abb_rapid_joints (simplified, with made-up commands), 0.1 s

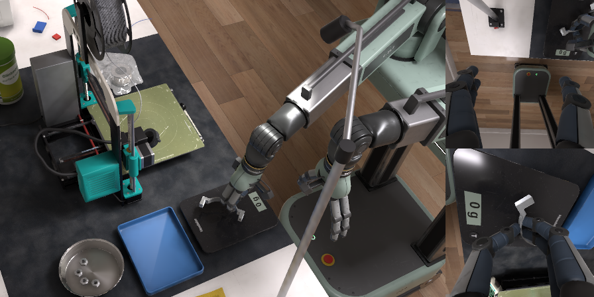R joints -17 79 145 -6 -68 2, 626 -13 62, 20 -3 -98, 94 29 18, 0, tips 0 -6 144, 12 10 147, -12 10 147. L joints 0 100 71 0 -100 90, 535 174 252, 0 0 -100, 0 -100 0, 126, tips 0 75 145, 12 -74 147, -12 -74 147. Torso joints 656. Camera 1144 634 1309, -36 -51 -78, -88 46 10
T_ROB_R: MoveAbsJ [-17.4,78.5,144.5,-5.6,-68.3,2.2], v10, fine, tool0;
T_ROB_R: g_MoveTo 0.0;
T_ROB_R: Set_thumb [0.0,-6.0,144.5];
T_ROB_R: Set_index [11.5,9.6,146.6];
T_ROB_R: Set_middle [-11.5,9.9,146.5];
T_ROB_L: MoveAbsJ [0.4,99.7,71.0,-0.1,-99.5,89.5], v10, fine, tool0;
T_ROB_L: g_MoveTo 126.1;
T_ROB_L: Set_thumb [0.0,75.1,145.4];
T_ROB_L: Set_index [11.5,-74.1,146.5];
T_ROB_L: Set_middle [-11.5,-74.1,146.5];
Set_torso [656.4];

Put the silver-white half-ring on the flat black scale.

T_ROB_R: MoveAbsJ [-17.9,76.5,148.0,-5.8,-66.1,4.5], v150, fine, tool0;
T_ROB_R: Set_thumb [0.0,10.0,136.0];
T_ROB_R: Set_index [11.5,-7.0,138.1];
T_ROB_R: Set_middle [-11.5,-7.1,138.0];
